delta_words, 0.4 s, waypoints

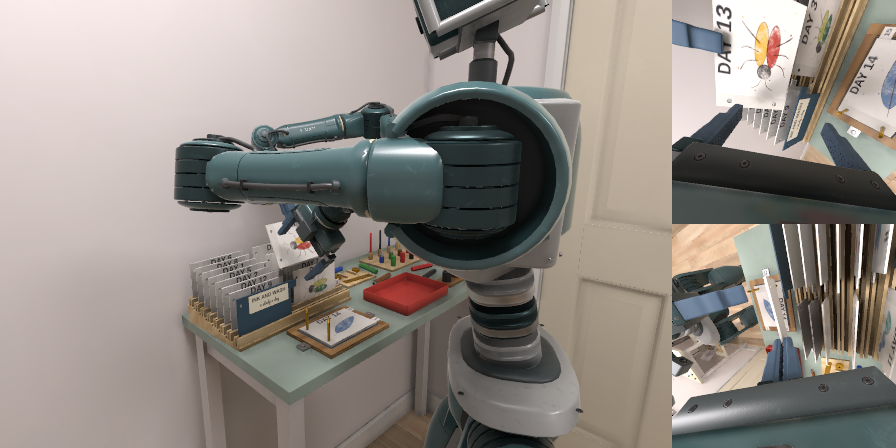R -110 209 956, 33 90 -29, -67 44 60, 2. L -88 259 838, -54 70 47, 51 71 -48, 110. Base. Camera 452, 0 23 97, 100 1 0

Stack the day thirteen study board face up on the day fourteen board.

R down 7 near 29 tipnear 6 tipright 7 close 2 L left 17 up 15 away 11 tipaway 7 tipleft 7 B500500500
